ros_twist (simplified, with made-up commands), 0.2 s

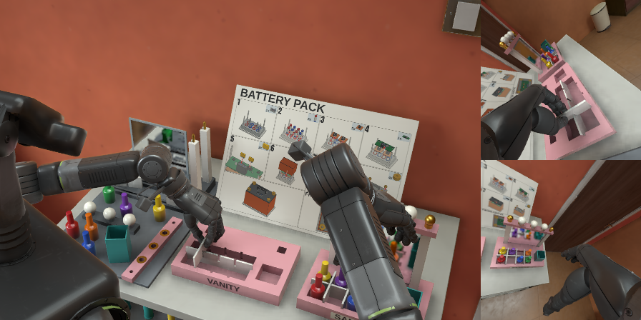R 459 -292 343, -1 0 -100, 96 -26 0, 96, tips 15 -12 123, 21 106 124, 4 106 125, -13 107 122, -28 104 102. L 482 122 66, 7 -1 -100, -39 92 -4, 0, tips 15 -38 124, 23 -52 125, 6 -53 125, -10 -43 56, -22 -42 51. Camera -201 -626 1039, 59 55 -59, 68 -73 -1

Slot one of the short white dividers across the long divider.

right_twist: {linear: {x: 0.000, y: 0.000, z: 0.000}, angular: {x: 0.00, y: 0.00, z: 0.00}}
right_gripper: {position: 0.096}
right_thumb: {thumb_x: 0.000, thumb_y: 0.000, thumb_z: 0.000}
right_index: {index_x: 0.000, index_y: 0.000, index_z: 0.000}
right_middle: {middle_x: 0.000, middle_y: 0.000, middle_z: 0.000}
right_ring: {ring_x: 0.000, ring_y: 0.000, ring_z: 0.000}
right_little: {little_x: 0.000, little_y: 0.000, little_z: 0.000}
left_twist: {linear: {x: 0.003, y: -0.002, z: -0.013}, angular: {x: -0.06, y: 0.17, z: 0.00}}
left_gripper: {position: 0.000}
left_thumb: {thumb_x: 0.000, thumb_y: 0.000, thumb_z: 0.000}
left_index: {index_x: 0.000, index_y: 0.000, index_z: 0.000}
left_middle: {middle_x: 0.000, middle_y: 0.000, middle_z: 0.000}
left_ring: {ring_x: 0.000, ring_y: 0.000, ring_z: 0.000}
left_little: {little_x: 0.000, little_y: 0.000, little_z: 0.000}
